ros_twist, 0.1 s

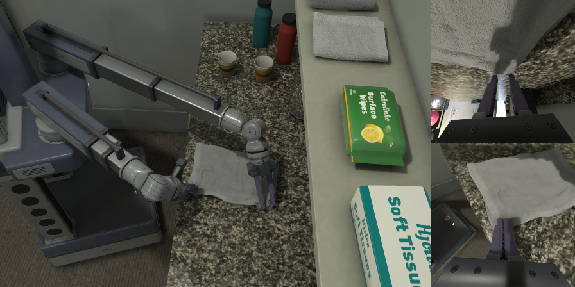R 447 -476 20, 48 36 -80, 60 -80 0, 1. L 662 -599 36, 2 -68 -73, 100 3 0, 24. Camera 364 -1160 1174, 14 58 -80, 97 -25 -1

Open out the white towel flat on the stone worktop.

right_twist: {linear: {x: 0.000, y: 0.000, z: 0.000}, angular: {x: 0.00, y: 0.00, z: 0.00}}
right_gripper: {position: 0.006}
left_twist: {linear: {x: -0.004, y: 0.001, z: -0.001}, angular: {x: 0.10, y: -0.04, z: 0.00}}
left_gripper: {position: 0.018}
